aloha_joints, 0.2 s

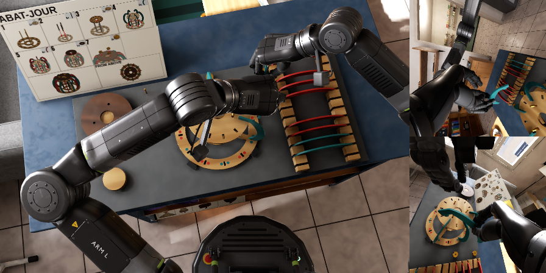R joints 91 14 -73 66 106 -72 -25, 527 53 305, -10 8 -99, 21 98 6, 0, tips 15 38 124, 24 53 126, 7 54 125, -10 43 56, -22 41 51. L joints 102 51 -75 113 109 -55 -46, 439 80 395, 52 -20 -83, 19 98 -12, 20, tips 15 -29 124, 23 -64 125, 6 -64 125, -10 -40 66, -22 -39 60. Torso joints 324. Base. Camera 138 191 1165, 27 1 -96, 0 -100 -1
[1.785, 0.897, -1.309, 1.967, 1.904, -0.966, -0.802, 0.21, 0.015, -0.029, 0.124, 0.023, -0.064, 0.125, 0.006, -0.064, 0.125, -0.010, -0.040, 0.066, -0.022, -0.039, 0.060, 1.593, 0.247, -1.270, 1.159, 1.849, -1.248, -0.437, 0.00, 0.015, 0.038, 0.124, 0.024, 0.053, 0.126, 0.007, 0.054, 0.125, -0.010, 0.043, 0.056, -0.022, 0.041, 0.051, 0.324, 0.000, 0.000, 0.000]

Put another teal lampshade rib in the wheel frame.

[1.747, 0.887, -1.346, 1.951, 1.876, -0.921, -0.837, 0.21, 0.015, -0.030, 0.124, 0.023, -0.064, 0.126, 0.006, -0.064, 0.125, -0.010, -0.040, 0.066, -0.021, -0.039, 0.059, 1.601, 0.178, -1.237, 1.041, 1.908, -1.316, -0.545, 0.00, 0.017, 0.056, 0.117, 0.021, 0.043, 0.122, 0.005, 0.045, 0.121, -0.010, 0.042, 0.056, -0.021, 0.040, 0.052, 0.324, 0.000, 0.000, 0.000]
